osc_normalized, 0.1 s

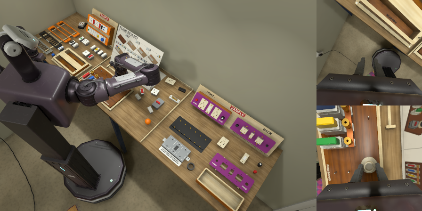R 440 -198 65, 13 23 -97, 87 -50 0, 36. L 420 344 131, 0 1 -100, 0 -100 -1, 24. Base. Camera -430 -647 1270, 52 10 -85, 20 -98 0

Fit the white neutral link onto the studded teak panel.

[-0.005, -0.106, 0.056, -0.022, 0.002, 0.006, 0.35, -0.001, 0.002, 0.000, 0.000, 0.000, 0.000, 0.56, 0.000, 0.000, 0.000]
